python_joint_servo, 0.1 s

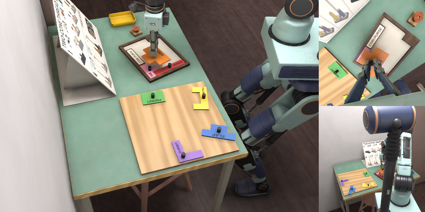R joints 15 35 21 103 -16 45 21, 525 12 89, 1 1 -100, -12 -99 -1, 12. Torso joints 339. Base. Camera 507 1073 980, 0 -66 -75, -100 -1 1
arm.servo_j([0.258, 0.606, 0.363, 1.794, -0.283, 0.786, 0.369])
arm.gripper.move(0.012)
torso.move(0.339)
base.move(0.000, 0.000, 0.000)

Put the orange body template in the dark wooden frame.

arm.servo_j([0.289, 0.625, 0.328, 1.800, -0.285, 0.753, 0.373])
arm.gripper.move(0.000)
